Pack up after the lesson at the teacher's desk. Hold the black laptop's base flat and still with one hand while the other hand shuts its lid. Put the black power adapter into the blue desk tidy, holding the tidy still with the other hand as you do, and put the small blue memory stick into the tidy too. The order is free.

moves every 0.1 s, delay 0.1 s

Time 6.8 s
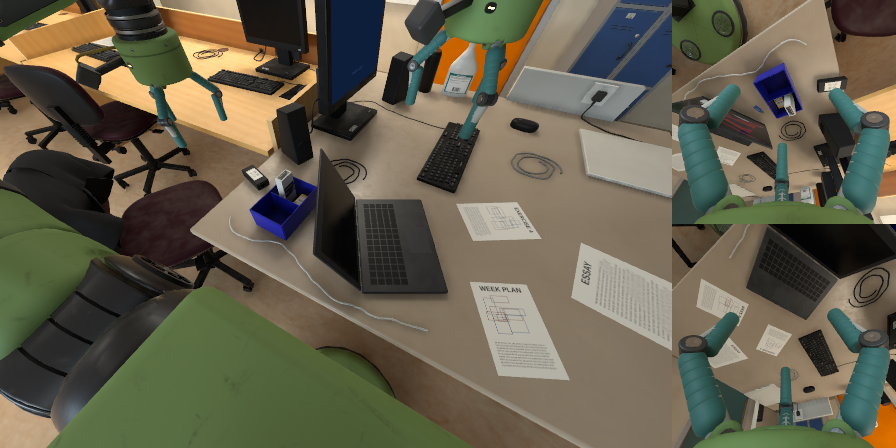C554 R541542329500600500412500547102e563500265 L432562352500600500412500548102e395523296

hold
R501504498499502501500 L503502499500499499500
R504511495497506503500 L507505498499498497500
R510525490494514507500 L515510496498496493500
R516540485491522511486 L523516495497494489486
R521553481488529515500 L531521493496492485500
R523561477486534517476e553518490 L536524492496491482476
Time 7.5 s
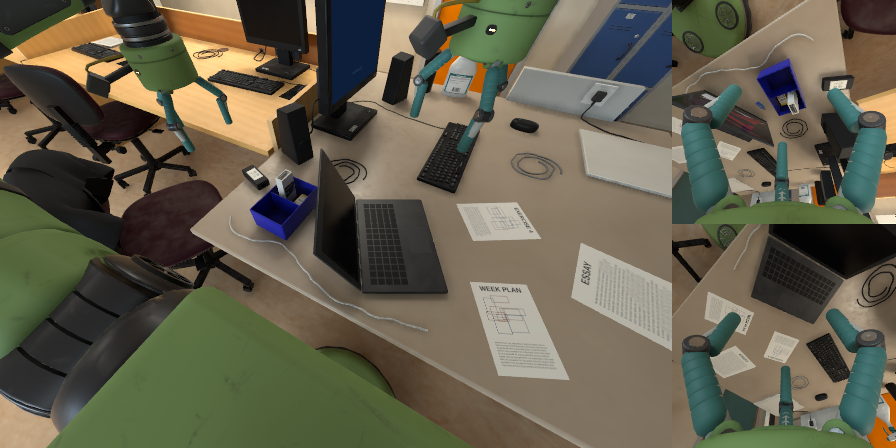C554 R543548327494600496418497557093e569501264 L436565352506600498411506545093e394525296

R524564476484536519500e554522488 L538526490495490481500e491537504
R523565474484537519472 L540527490495490481472e493532502
R524565475484537519500 L540526490495490481500e493518495
R524565475484537519473e558542480 L541526490495490481473
R525565476484537519500e559552477 L540525490495490480500
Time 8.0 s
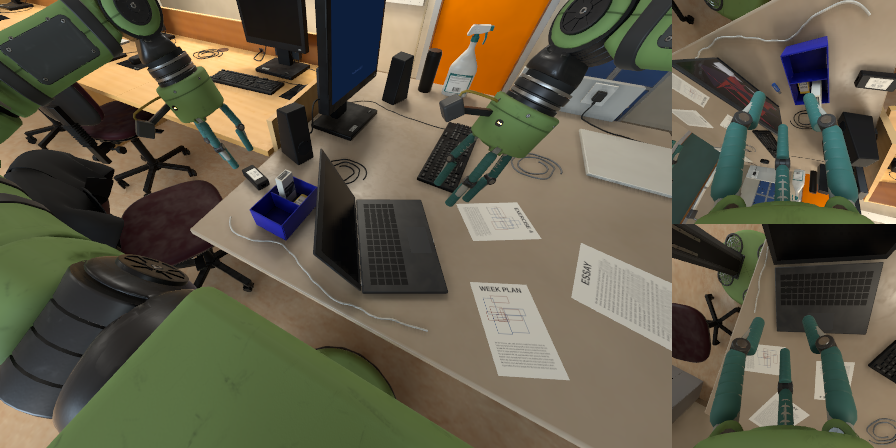C554 R551571319468594486451496587051e590510259 L448574348528596495410528533052e391537297

R525566476484537519473e557557472 L539525490495490480473
R525565476484537519500e550556468 L538525491495489480500
R525565476484537519479e545559463 L538526491495489481479
R525565477484537518500e538558461 L538526491495489481500
R526565477484537518500e531555460 L538526491496489481500
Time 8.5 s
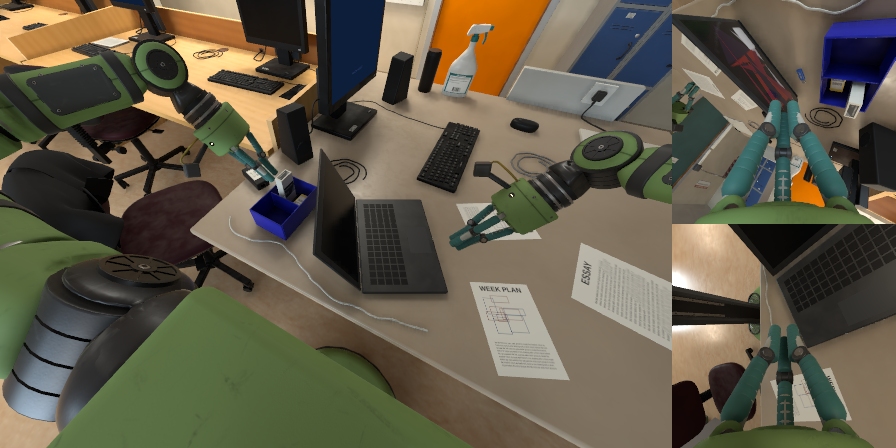C554 R562599309436577493503512599002e612531249 L466585344555583494418555516003e389536294

R525562479485535517500e524554462 L536524492496490481500
R523557481486532516500e517550462 L533522493496491483500
R518545485489526513500 L526517495497493486500
R513531489493518508500 L517512497498495491500
R507517494496510504500 L509507498499497495500
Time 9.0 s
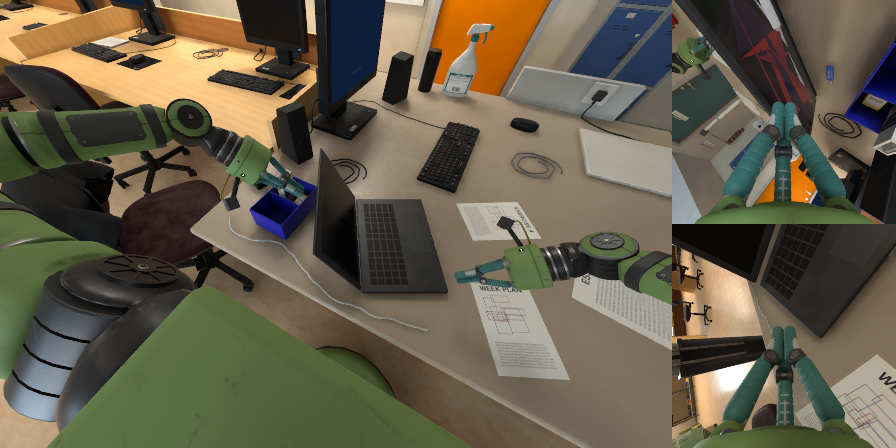C554 R571622301421560512541537584002e621552234 L480594341574568498432574503002e389539294

R503508497 L504503499
hold
hold
hold
hold
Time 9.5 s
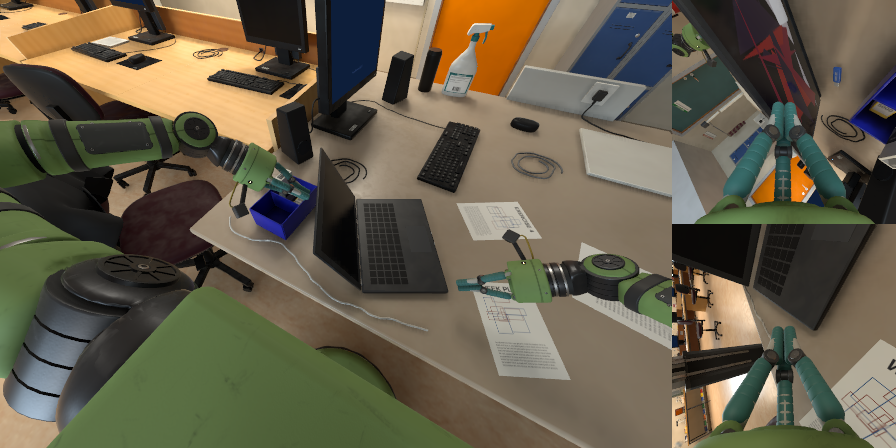C554 R573626299420558517547541578002e622555231 L482595340577564500436577500002e389540295

R498504501 L500501500
R496508502 L501502500
R492517503 L503504500
R489524504 L505505501
R488528504 L506506501
R490527504 L507507501
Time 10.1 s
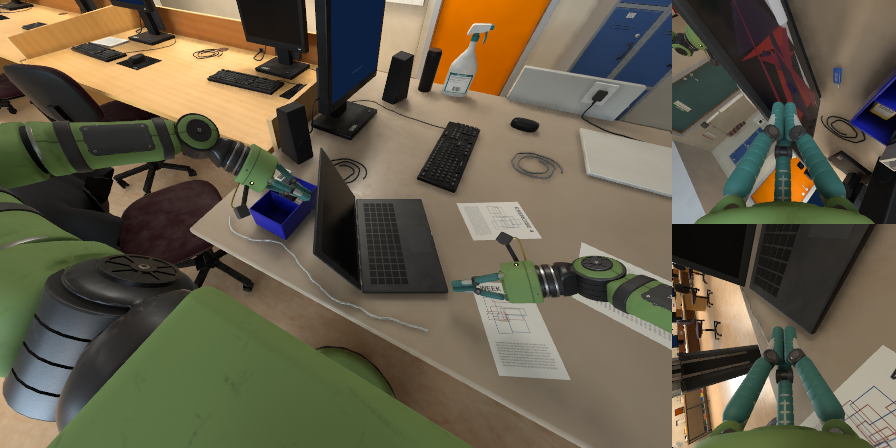C554 R571630300420558517546541579002e621557233 L483596340577564500436577500002e389541295

R493522503 L507507501
R496516502 L507507501
R498510501 L509504501
L512501501
R500506500500500500500 L518495501500500501500
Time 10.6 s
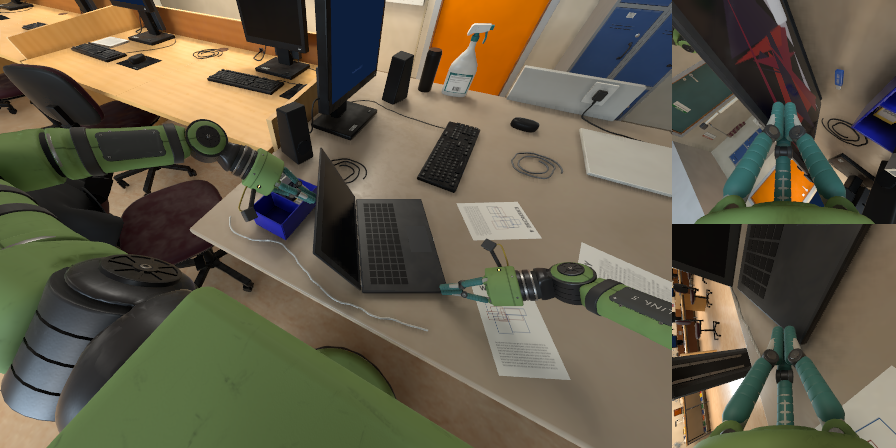C554 R568638301420557517546541579002e619563237 L486599341577564500436577500002e390544298

L525490501500500502500
L535485501500500503500
L545483501500500505500
L553485501500500505500e537552539
L558488501500499506500e549550544
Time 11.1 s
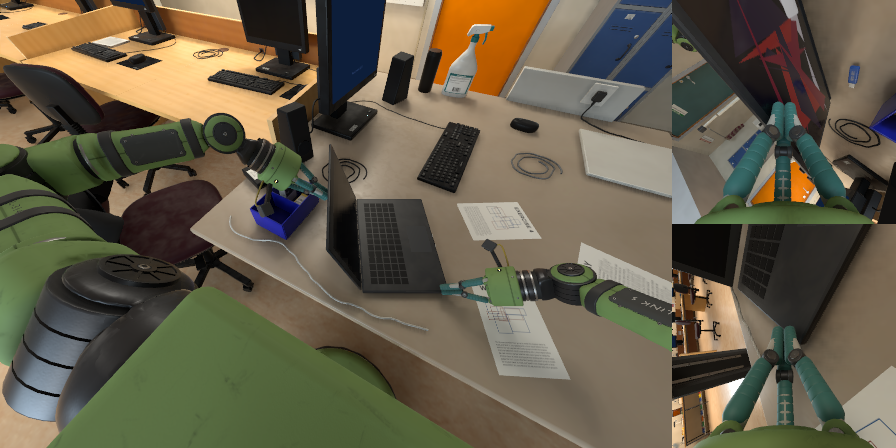C554 R569638302420557518546541579002e620563237 L496595341574567499433574501002e395554305

L560495502500499506500e557543544
L561501502500499507500
L561508501500500507500
L560514501500500508500
L559521501500500508500
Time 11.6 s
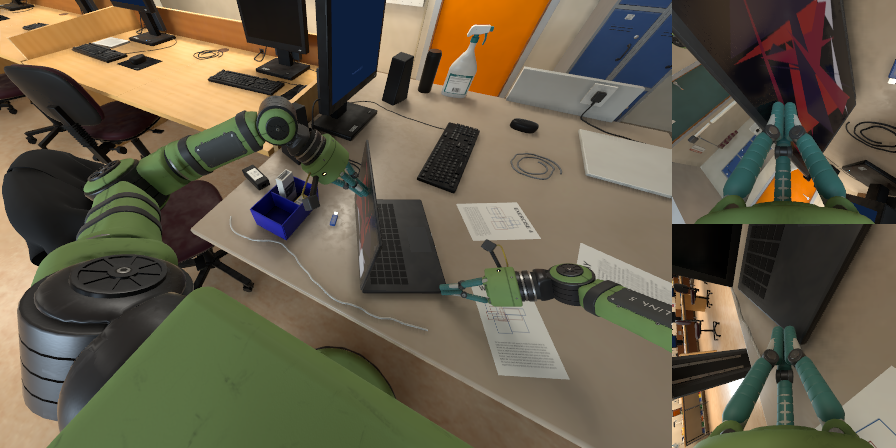C554 R569639302420557518546541579002e620564237 L518594341568573500427568500002e415572321

L556527501500500508500
L553533501500500508500
L548538500500500508500
L544542500500500508500
L538545501501500508500
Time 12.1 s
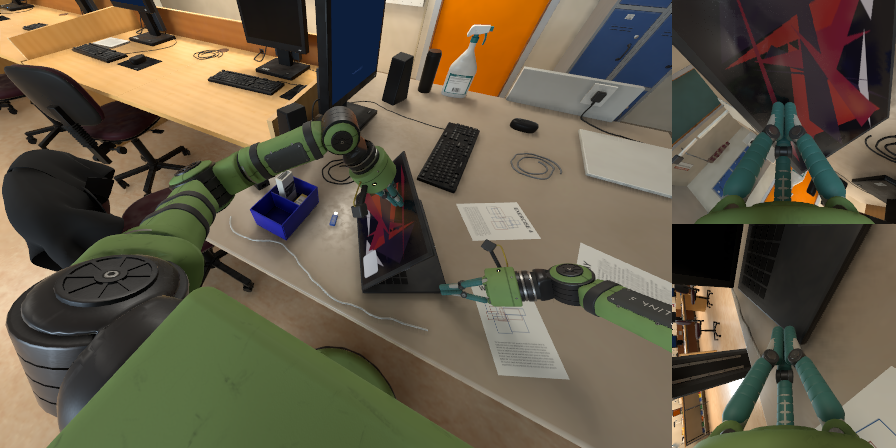C554 R569639302419557518546541579002e619564237 L539603341560580500420560500002e440579329

L533546501501500507500
R500505500 L527545501500500507500
R500504500 L521540501500500506500
R500502500 L515533501
R500500497 L510523501
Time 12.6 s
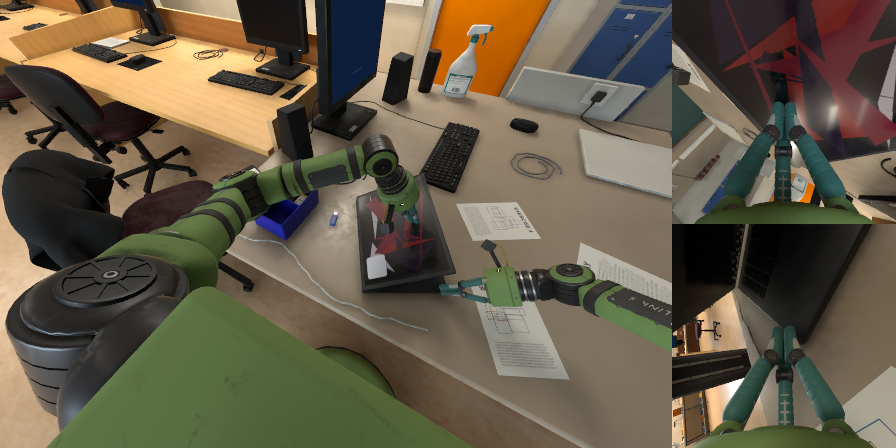C554 R569639302419557518546541579002e619564237 L551618341553585500415553500002e455584328

R500498493 L506514501500500501500
R500499487 L503508501
R500501483
R500506486 L501503500
R500510491 L501503500
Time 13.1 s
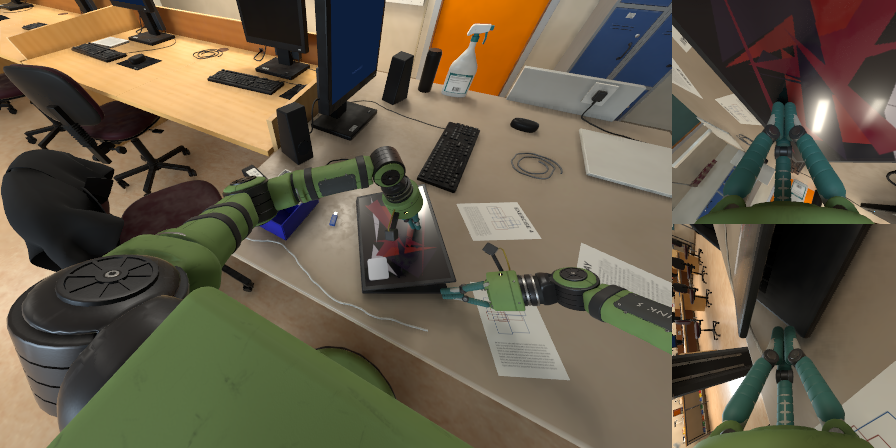C554 R568638299420557517546541579002e620562234 L555626341550586500414550500002e458586327

R500511498
R500509503 L501504500
R499506505 L502508500
R500503504 L503512500
R500502503 L504518500
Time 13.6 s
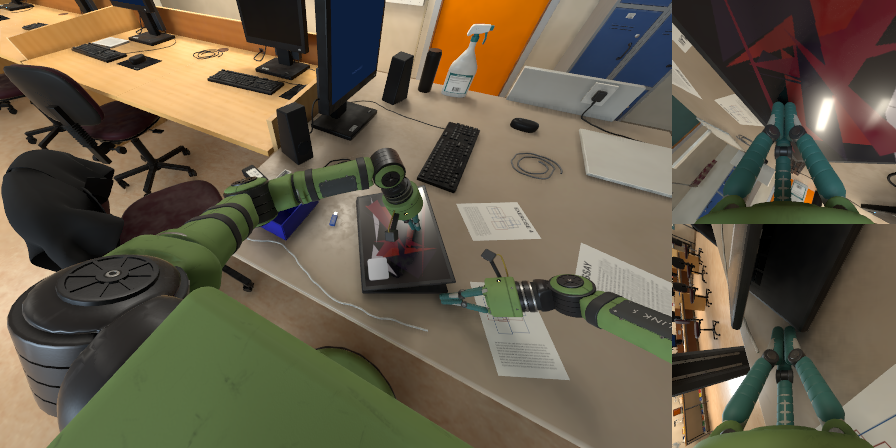C554 R568642297420557517546541579002e620565234 L555627341550586500414550500002e458587327

L505521500
L505522500e504505497
L504520501
L503515501
L502511501
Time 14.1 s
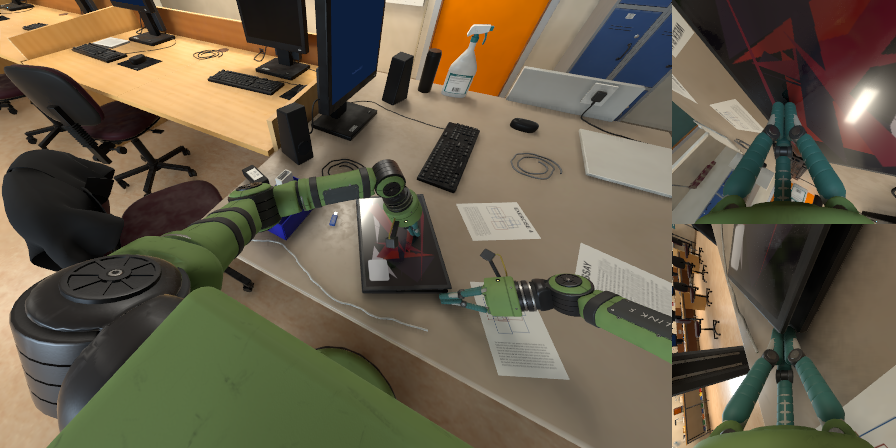C554 R568642297420557517546541579002e620565234 L557634341550587500413550500002e460589326

L501507501
hold
hold
R500499502 L500499501
R500496500 L498494501500501501500
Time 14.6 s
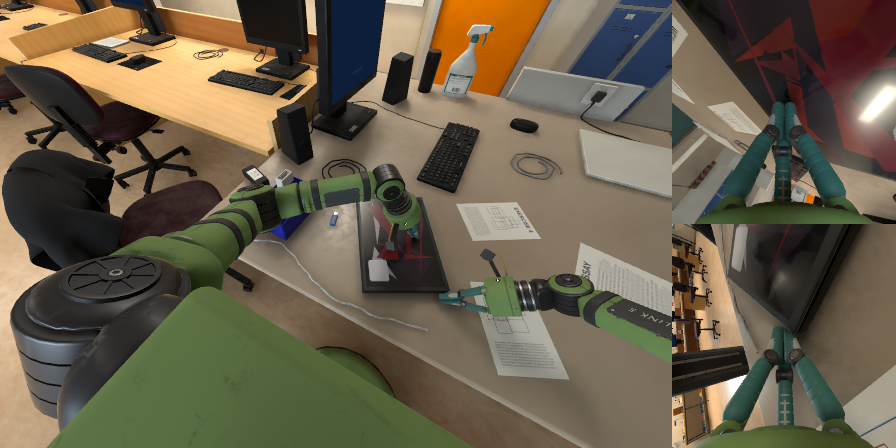C554 R568642297420557517546541579002e620565234 L557636341550586500414550501002e460590325

R500487497 L488486504501504503500
R500476495e506482491 L475479507502509506500
R500464495e507475489 L455479512504516511500
R500457496e507470488 L438483516506522515513
R500455499e506472487 L425487520507527518500
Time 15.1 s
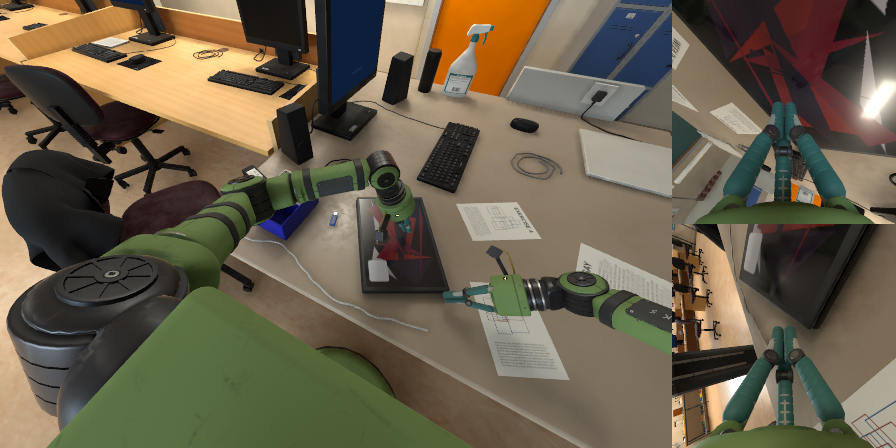C554 R568636296420557517546541579002e621560231 L551632343545589498411545508002e457586327

R500458500 L419490522507530520525
R500467499 L416490522507531521500
R500477499 L416491522508531521522
R500487500 L419490521508529520500
L426492520507527519507
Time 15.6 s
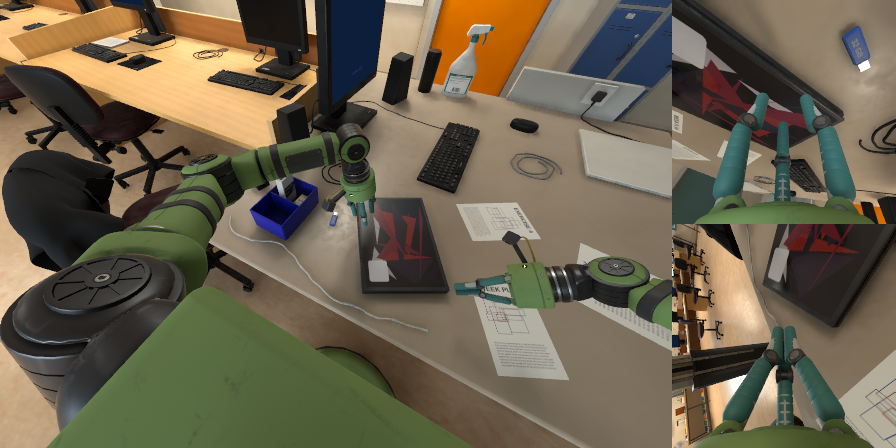C554 R568621295420557517546541579002e623552227 L517627352517598496415517550048e443576330

L442494515505520515500
L461496511503514511500
L479497506
L490499503
hold
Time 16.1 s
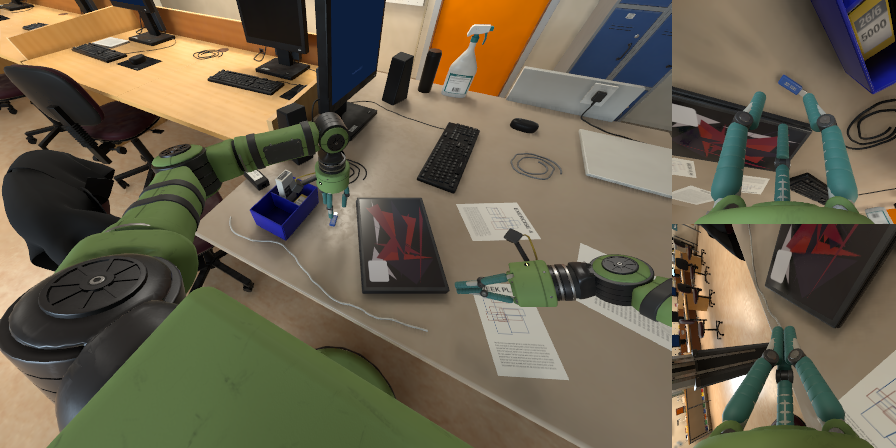C554 R568620295420557517546541579002e624551226 L499625357501600500427501568050e434571330

hold
hold
hold
L500506500
L500514500
L500528500500501500500
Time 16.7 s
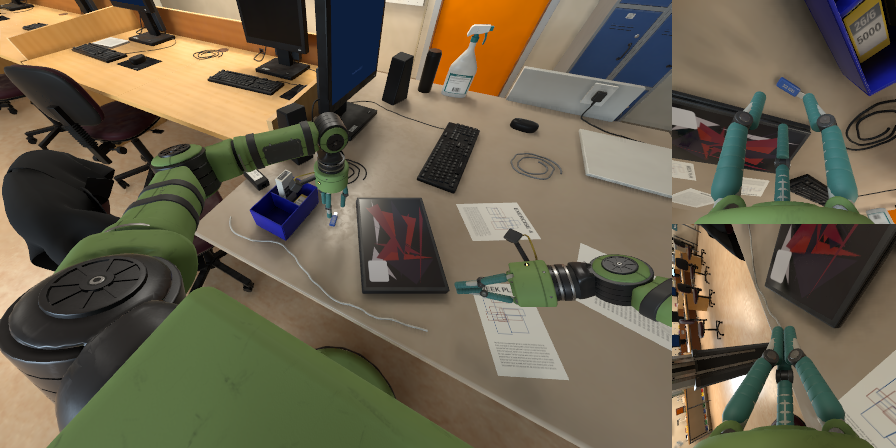C554 R568620295420557517546541579002e623551226 L498625357500600500428500569050e433571330

L500539499
L500542499
L499539499
L499530500
L500520500
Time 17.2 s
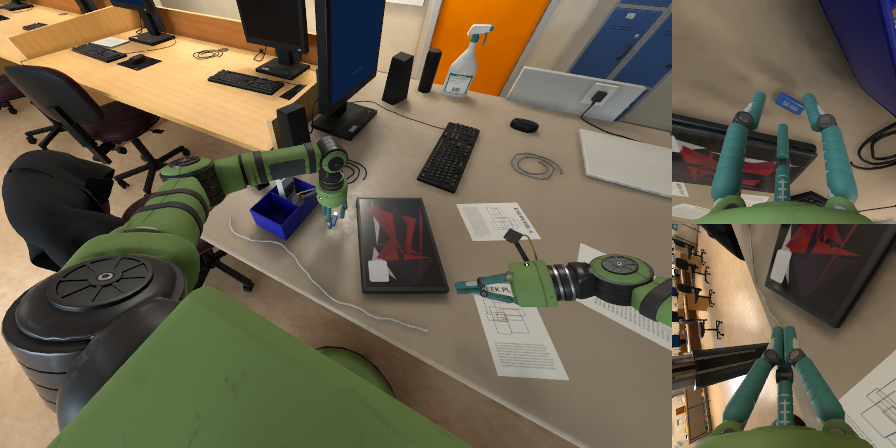C554 R568620295420557517546541579002e623551226 L498638357500600500428500570050e434576328

L500511500
hold
L500502500
hold
L500501500500500500468
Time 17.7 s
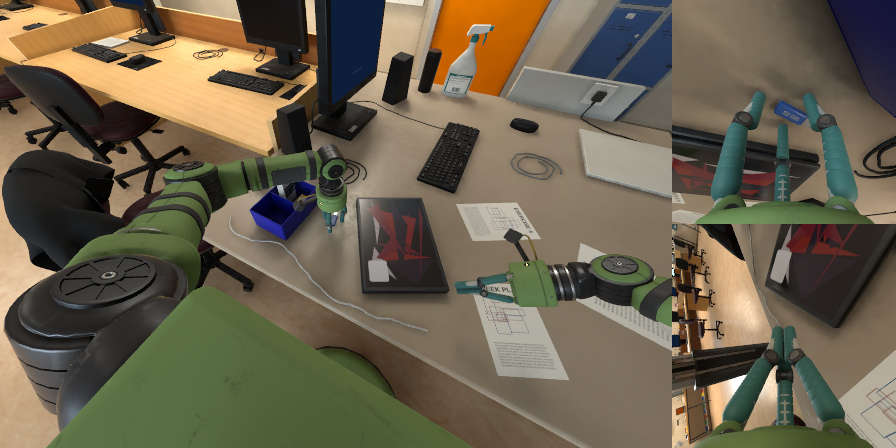C554 R568620295420557517546541579002e623551226 L498643357500600500428500570050e434578328

L500500500
hold
hold
hold
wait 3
L500495500e499495502
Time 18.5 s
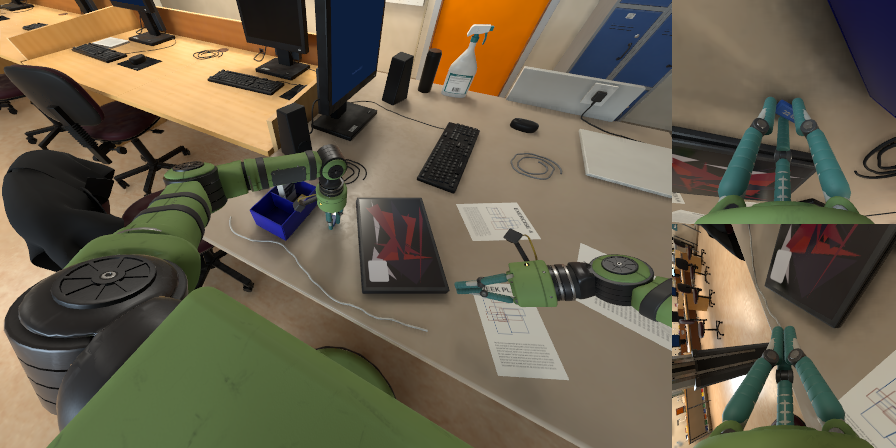C554 R568620295420557517546541579002e623551226 L498643357500600500428500570023e434578328

L498488500500501500500
L493476500500506500500
L484465500500513500500
L472456500500523500500
L462452499500533500500
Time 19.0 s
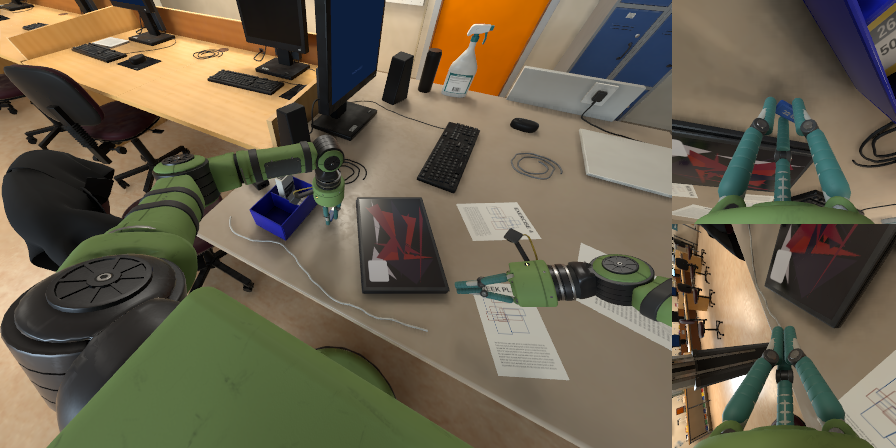C554 R568620295420557517546541579002e623551226 L496637357500600500432500573023e432574328

L454454499500539500500
L451460499499543501500
L449470499499544501500
L449479499499545501500
R500500500 L449490499500544500500
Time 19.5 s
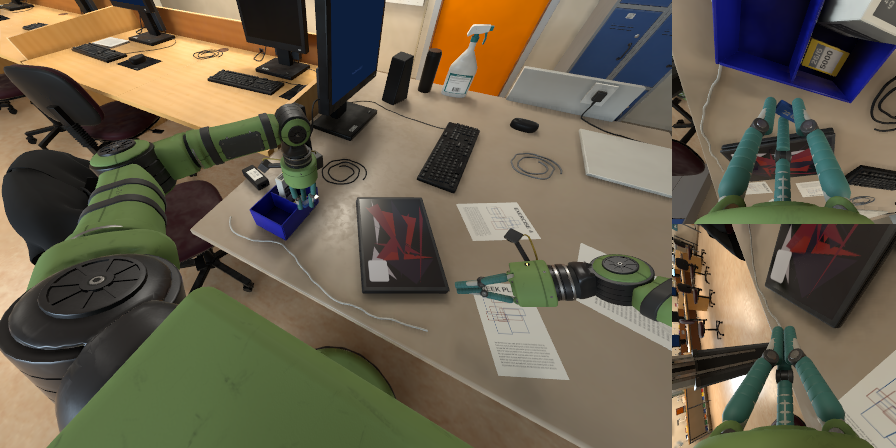C554 R568620295420557517546541579002e623551226 L477620357500600500482500598023e417565324

L450498500500543500500
L456504499500538500500
L464507500500532500500
L476506500500521500500
L486504500500512501500
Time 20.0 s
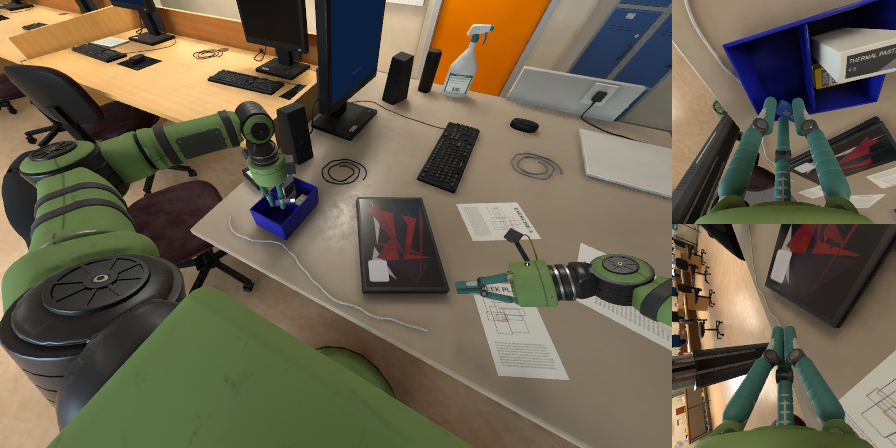C554 R568620295420557517546541579002e624551226 L461619357500600500530500595023e404559315

hold
hold
L500500500500501500500
hold
hold
L500500500
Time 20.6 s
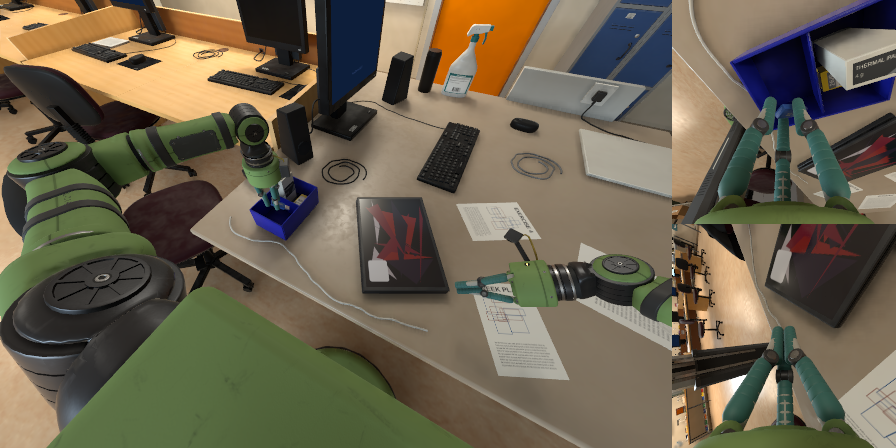C554 R568620295420557517546541579002e623551226 L457620357500600500541500591023e402559313

L500501500
L500504500
L500510500
L500520500
L500531500
L500538500
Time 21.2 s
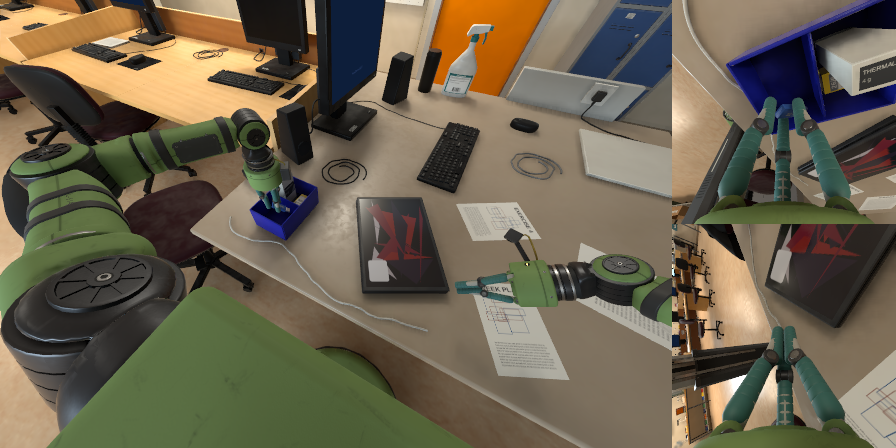C554 R568620295420557517546541579002e623551226 L457622357500600500541500591023e402559313

L500541500
L500537500
L500531499
L500523499
L500517500
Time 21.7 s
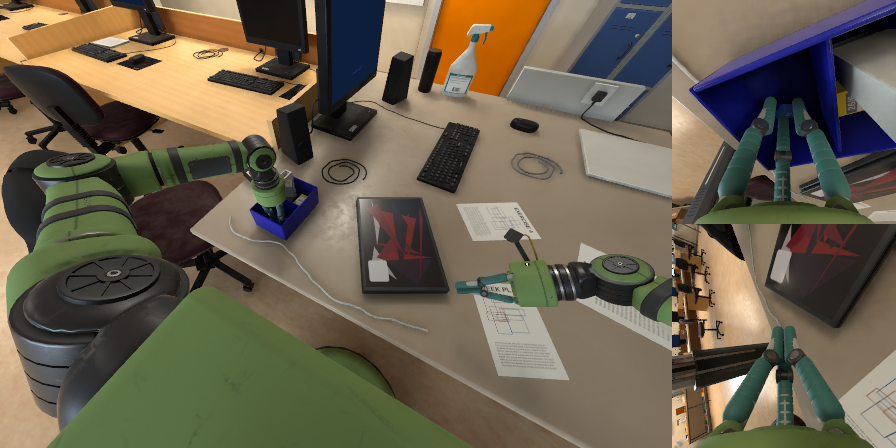C554 R568620295420557517546541579002e623551226 L457638357500600500541500591024e404564314

L500512500
L501508500500500500510
R500500500
L501503500
hold
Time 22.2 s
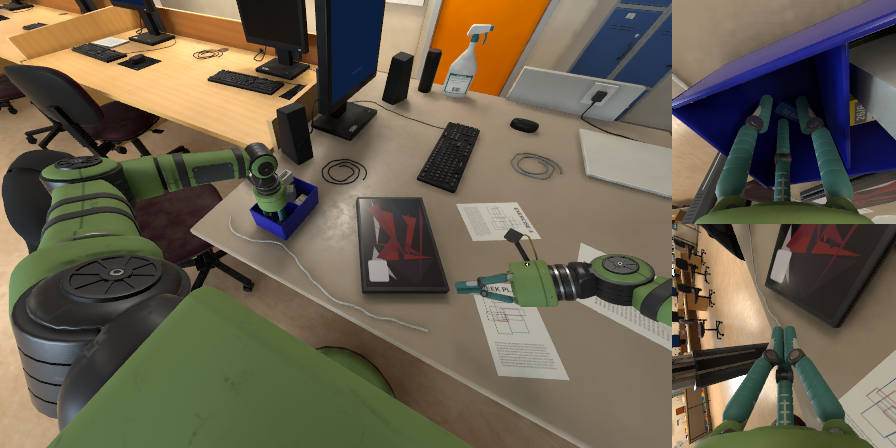C554 R568620295420557517546541579002e623551226 L457642356500600500541500591033e404565314

hold
hold
R492500504500501501500 L500492500
R482499510500502501500 L500483500
R464498519501503503500 L500467501e495485499
R449496528502505503500 L499453502500501501500
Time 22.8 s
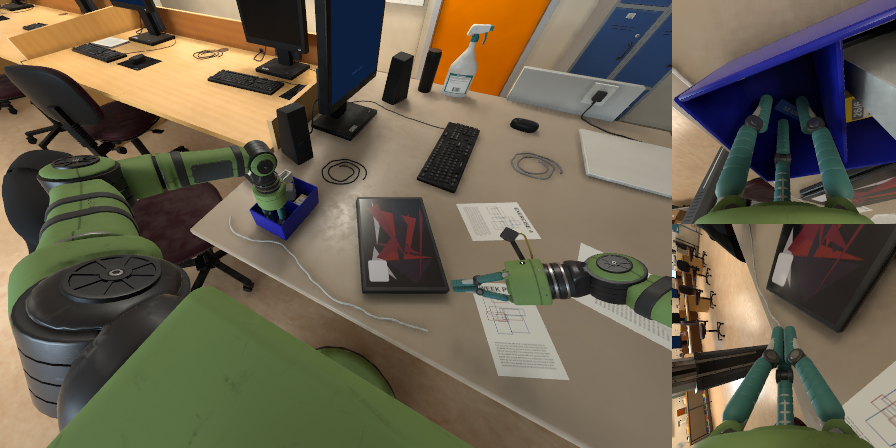C554 R565620297420557518547541578002e623551227 L457639356500600500541500591034e404565314

R436496535502506505500e487505539 L495442508501505503500
R430495539502507505500 L490438516502510505500
R426495540502508505500 L483438529503518510500
R425495541502508505500 L477442541505525514512
R425495541503508506500 L472451551506531518500
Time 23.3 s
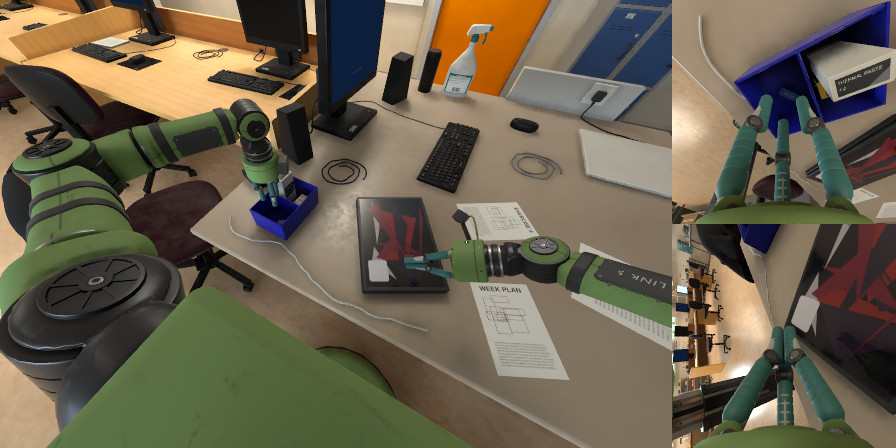C554 R543618309418552525550542576002e618553242 L455619361496600503549500587034e403558315

R425495541503508506500 L469463558507534520528
R425495542503508506500 L467481561507536521500
R424495542502508506500 L466499562508537521520
R424495542502508505500 L467518561508536521500
R424495542502508505500 L469531557508534520510
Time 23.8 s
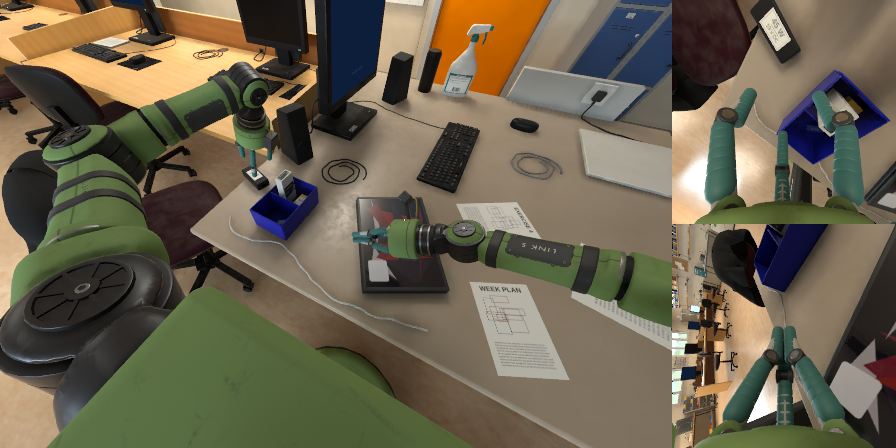C554 R511616327417544535554544572002e604560261 L442606385474594520584511554078e410557321

R424494542503508505500 L475533546507528516500
R425495541503508506500 L483527533505521512500
R430495538503508505500 L490517519
R437496534502507505500
R453496526502506504500
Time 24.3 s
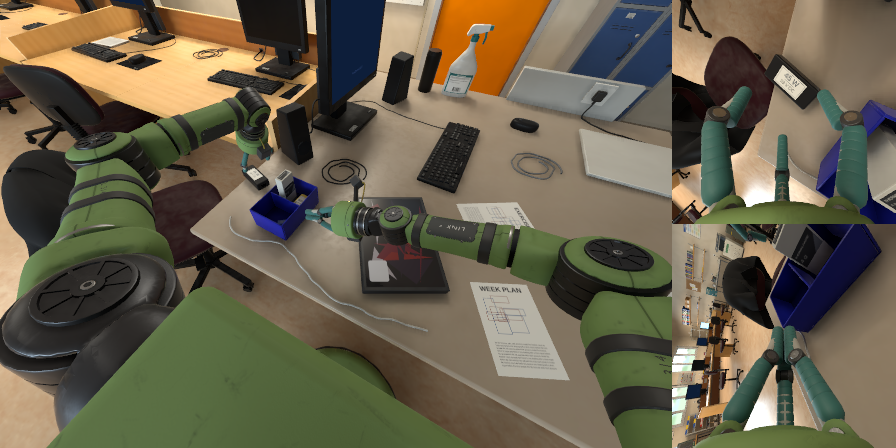C554 R482615343418537544557546568002e582567276 L434616400467587536593525527082e413560322

R470497517 L500502501
R485498509
hold
hold
hold
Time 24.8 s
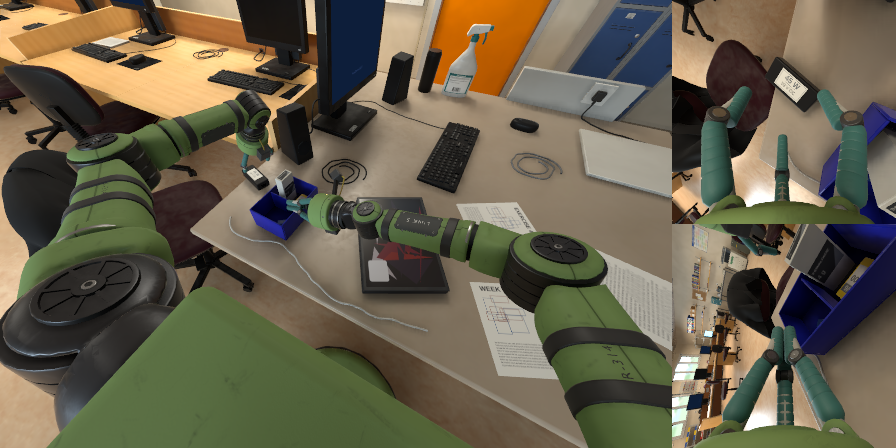C554 R472614349419534548559547566002e569570280 L434617401466587537593525526082e413561322

hold
R499504501 L499506501
R497508502 L499513502
R494515504 L497525503
R491521505 L496535504
R491525506 L495541505
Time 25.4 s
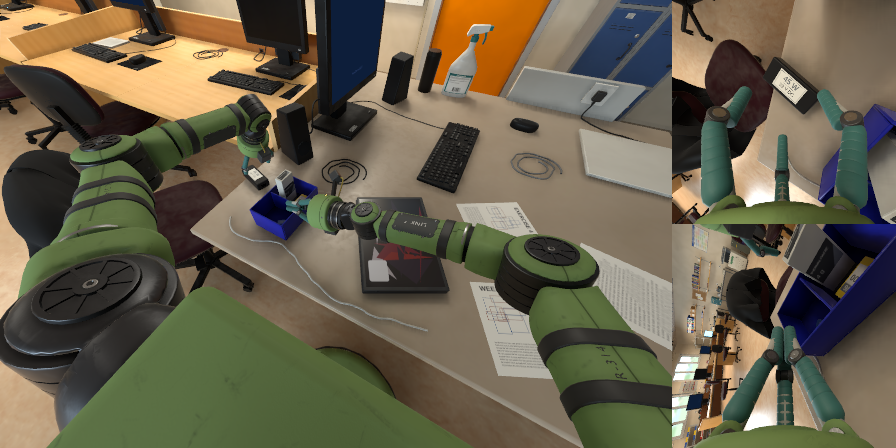C554 R471616349419534548559547566002e567572280 L433620401466587537593525526082e414562323

R492525505 L495541505
R495521503 L496535504
R497516501 L497527503
R499511500 L498519502
R500508500 L498513502
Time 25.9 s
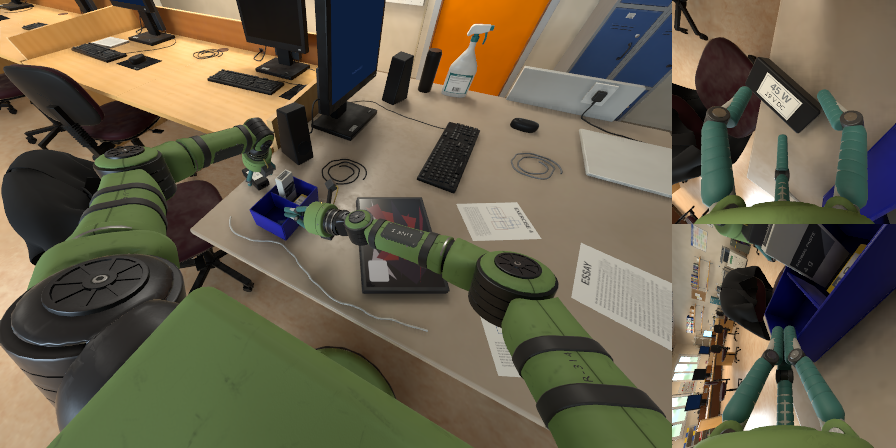C554 R468624351419534548559547566002e561580279 L432635403466587536593525526082e417567323

hold
hold
hold
L500502501
L500502501500500500472
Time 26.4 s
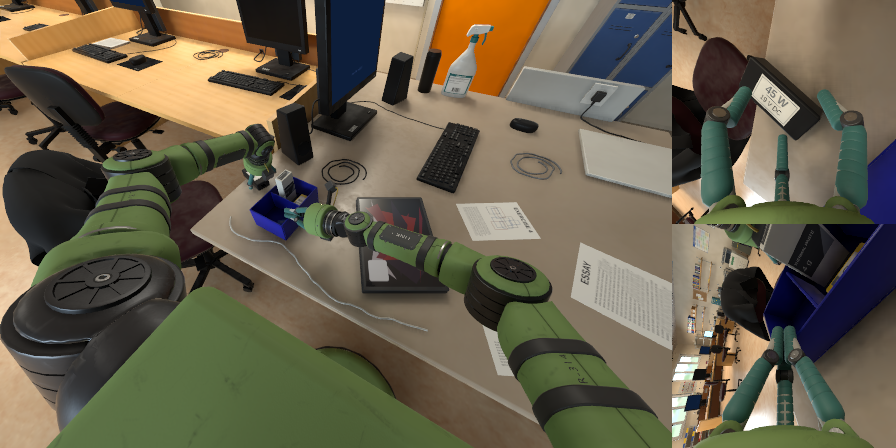C554 R468625352419533548558547566002e561582278 L431638403466587537593525526082e418569324

hold
L500501501
hold
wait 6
L500502502
hold
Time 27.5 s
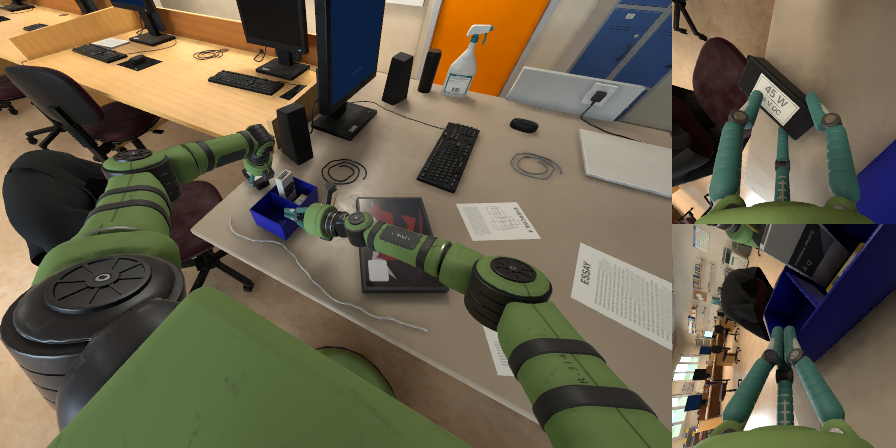C554 R468625352419533548558547566002e561582279 L431638404466587537593525527057e418569324

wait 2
L499498502
L499494501
L499483501
L500471501
L500460501e492481500
L499453501
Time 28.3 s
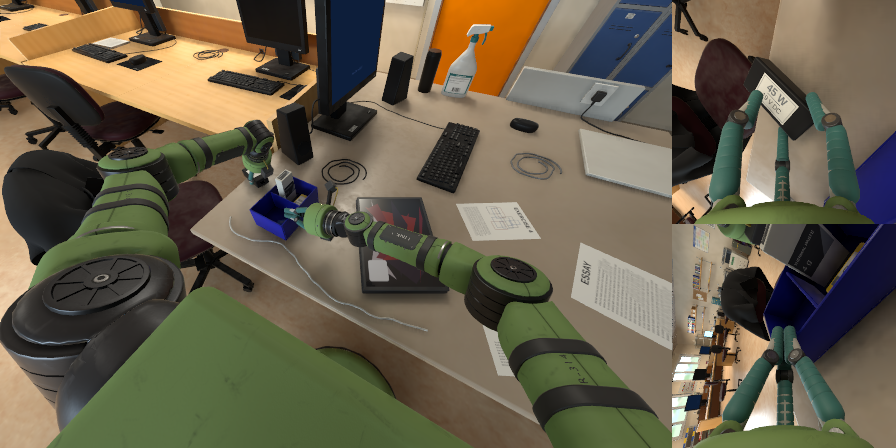C554 R468625352419533548558547566002e561581278 L431634404466587537593525526058e417567324

L500452501
L499456500
L500466501
L499477501
hold
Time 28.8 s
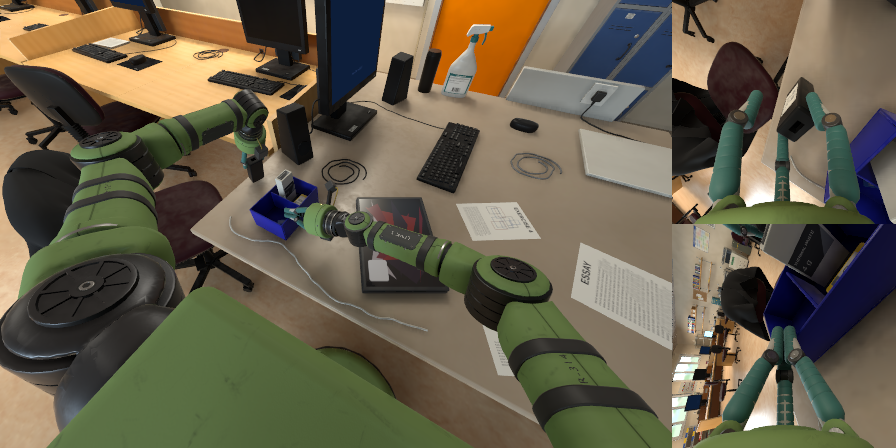C554 R468625352419533548558547566002e561581278 L431616404466587537593525526058e414560323

L500495501
hold
hold
hold
L502496493499499499500
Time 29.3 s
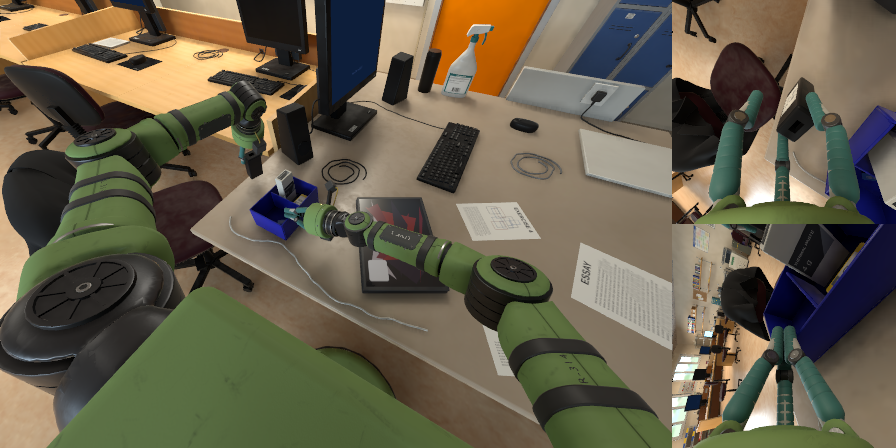C554 R468625352419533548558547566002e561581278 L431613404466587537593525527057e414559323

L505491484497497497500
L510482467495493493500
L515473452492490490490
L519467439490487488500
L521464432489486487500
